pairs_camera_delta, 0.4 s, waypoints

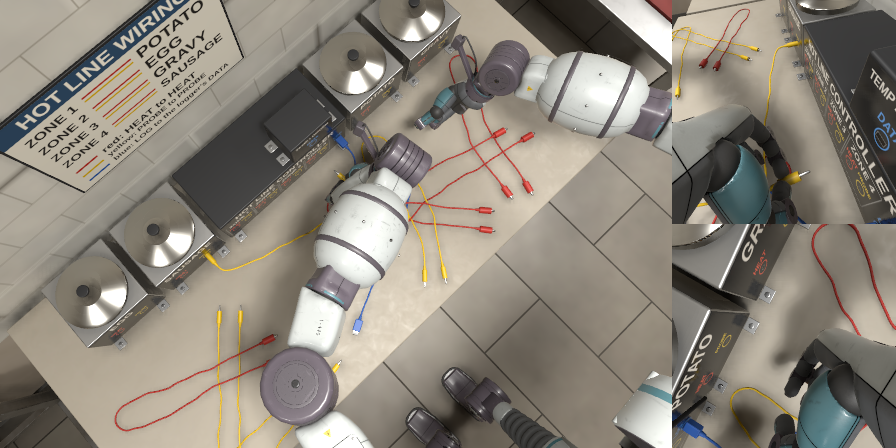R 190 -225 1226, -74 56 37, 30 -22 93, 12, tips 24 35 133, 26 81 135, 9 54 93. L 26 -98 1213, -6 -27 96, 60 -78 -18, 0, tips 25 -46 133, 30 -70 136, 9 -56 78. Base. Camera 1260, -2 -17 -98

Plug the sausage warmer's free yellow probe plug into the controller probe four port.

R: position x=+0 y=+0 z=+0 grip=+1 thumb thumb_x=+0 thumb_y=+0 thumb_z=+0 index index_x=+0 index_y=+0 index_z=+0 middle middle_x=+0 middle_y=+0 middle_z=-1 | L: position x=-12 y=-28 z=+44 rotation rx=+2.5 ry=+2.0 rz=+6.4 thumb thumb_x=+5 thumb_y=-18 thumb_z=-11 index index_x=+0 index_y=+17 index_z=-10 middle middle_x=+0 middle_y=+0 middle_z=+1 | base forward=+0 left=+0 turn_left=+0.0
